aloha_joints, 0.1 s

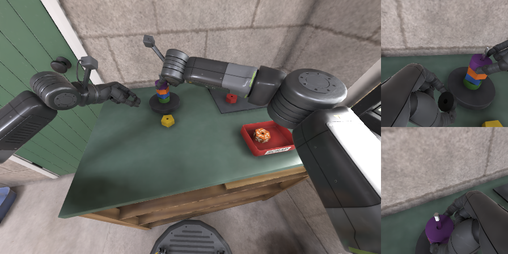R joints 108 2 -93 70 -127 59 -61, 668 146 114, 27 61 -74, 91 -40 0, 31, tips 15 14 124, 15 75 125, 6 45 62, -10 43 56, -22 41 51. L joints 68 65 -44 114 65 -61 79, 563 238 97, 22 -63 -74, -94 -33 0, 18, tips 15 -24 124, 15 -69 125, 6 -45 63, -10 -43 56, -22 -42 51. Torso joints 183. Base. Head 2 39. Camera 160 5 402, 66 2 -75, 3 -100 0
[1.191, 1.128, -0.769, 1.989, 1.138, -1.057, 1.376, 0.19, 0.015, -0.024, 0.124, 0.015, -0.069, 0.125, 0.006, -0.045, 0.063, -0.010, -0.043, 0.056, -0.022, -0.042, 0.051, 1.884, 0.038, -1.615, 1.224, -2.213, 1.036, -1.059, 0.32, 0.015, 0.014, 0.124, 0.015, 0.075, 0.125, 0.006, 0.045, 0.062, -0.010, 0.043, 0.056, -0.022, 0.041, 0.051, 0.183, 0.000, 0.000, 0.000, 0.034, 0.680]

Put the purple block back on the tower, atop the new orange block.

[1.192, 1.128, -0.769, 1.990, 1.138, -1.058, 1.377, 0.03, 0.014, -0.035, 0.122, 0.017, -0.057, 0.122, 0.006, -0.044, 0.062, -0.011, -0.042, 0.056, -0.021, -0.042, 0.052, 1.889, 0.051, -1.614, 1.243, -2.211, 1.043, -1.057, 0.34, 0.015, 0.014, 0.125, 0.015, 0.077, 0.125, 0.006, 0.044, 0.063, -0.010, 0.043, 0.055, -0.022, 0.041, 0.051, 0.183, 0.000, 0.000, 0.000, 0.034, 0.680]
